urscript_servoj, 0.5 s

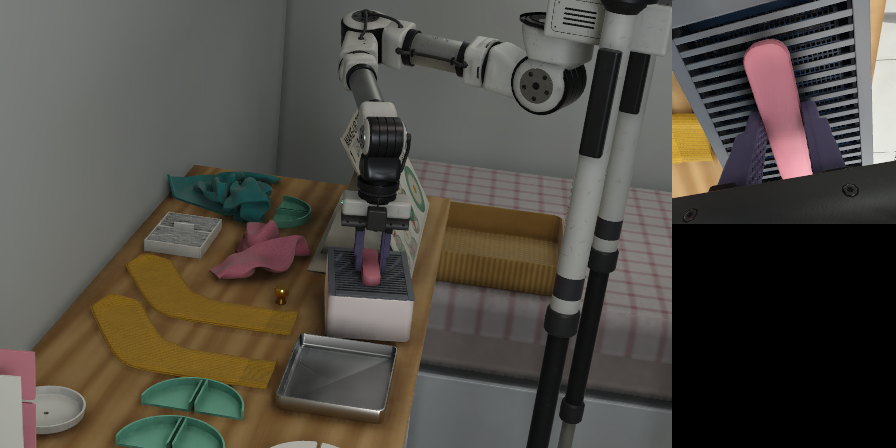R joints 9 93 -104 133 -97 77 9, 427 288 98, 0 1 -100, -90 -44 0, 29. Torso joints 671. Base. Camera -194 1901 870, 36 -85 -38, -90 -42 8
servoj([0.1509, 1.6224, -1.8131, 2.3270, -1.7010, 1.3525, 0.1618])
rq_move(187)
set_torso([0.671])
set_base([0.000, 0.000, 0.0000])

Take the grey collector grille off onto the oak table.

servoj([0.1642, 1.6720, -1.7095, 2.2935, -1.5876, 1.3921, 0.1311])
rq_move(255)
